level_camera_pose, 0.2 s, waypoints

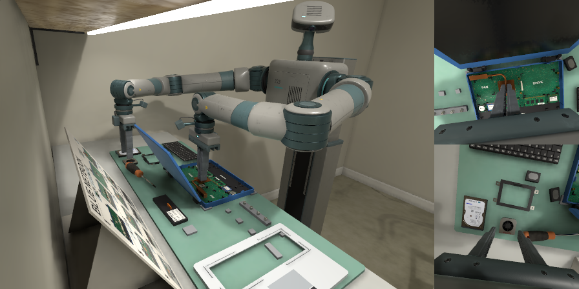R -353 404 961, 0 100 0, 58 -1 -82, 62. L -30 404 782, 0 100 0, -56 0 83, 4. Base. Camera 462, 2 34 94, 100 -6 0
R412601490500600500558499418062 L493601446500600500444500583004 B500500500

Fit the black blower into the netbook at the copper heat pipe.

L493601445500600500444500583000
